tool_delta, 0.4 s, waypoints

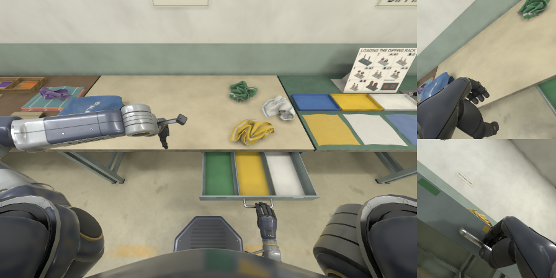R 249 771 129, 0 54 84, -1 -84 54, 3, tips 15 38 124, 21 55 125, 4 55 125, -13 57 122, -28 53 109. L -174 467 329, 1 100 -9, 18 -9 -98, 52, tips 15 -13 125, 21 -81 125, 4 -80 125, -13 -81 122, -28 -82 109. Base. Head 0 54. Camera 1489, 0 81 58, 100 0 0

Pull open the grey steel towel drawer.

R500494491500500500497t503526488i499485493m501492496r501495499l501498499 L500501500500500500499t500500500i500500500m500501501r500500500l500500500 B500500500 E501500
